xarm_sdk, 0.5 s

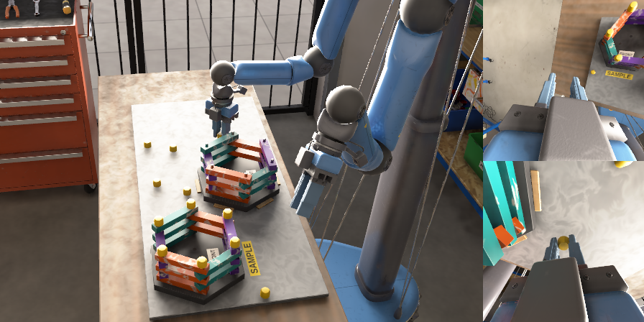R 471 -149 940, 0 0 -100, 71 -71 0, 22. L 425 516 1228, 41 36 -84, 1 -92 -39, 32. Base. Camera 744 1328 2020, -18 -76 -62, -98 19 4
right.set_servo_cartesian([471.4, -148.5, 939.5, 179.8, 0.1, 45.0])
right.set_gripper_position(202)
left.set_servo_cartesian([424.8, 516.2, 1227.7, -155.2, -22.6, -9.3])
left.set_gripper_position(289)
base.move(0.0, 0.0, 0.0)

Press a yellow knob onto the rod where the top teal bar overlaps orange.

right.set_servo_cartesian([460.4, -99.9, 1035.2, 178.9, -1.8, 45.0])
right.set_gripper_position(0)
left.set_servo_cartesian([424.7, 516.3, 1227.7, -155.2, -22.6, -9.3])
base.move(0.0, 0.1, 0.0)
